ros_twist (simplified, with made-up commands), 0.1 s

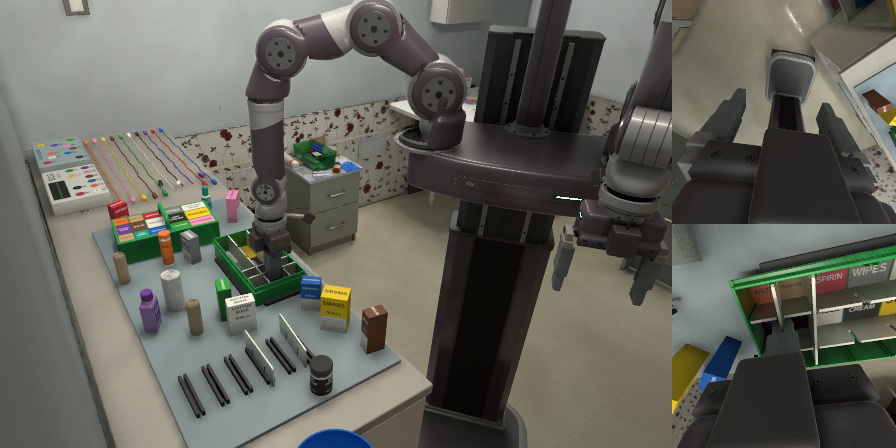R 150 -494 56, 0 -1 -100, -63 -78 0, 2. L 335 100 299, 0 0 -100, 0 -100 0, 94. Base. Camera 977 -102 718, -83 -24 -50, -29 96 2

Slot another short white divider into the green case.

right_twist: {linear: {x: 0.003, y: 0.001, z: -0.020}, angular: {x: 0.00, y: 0.00, z: 0.00}}
right_gripper: {position: 0.002}
left_twist: {linear: {x: 0.000, y: 0.000, z: 0.000}, angular: {x: 0.00, y: 0.00, z: 0.00}}
left_gripper: {position: 0.094}
cmd_vel: {linear: {x: 0.000, y: 0.000}, angular: {z: 0.00}}
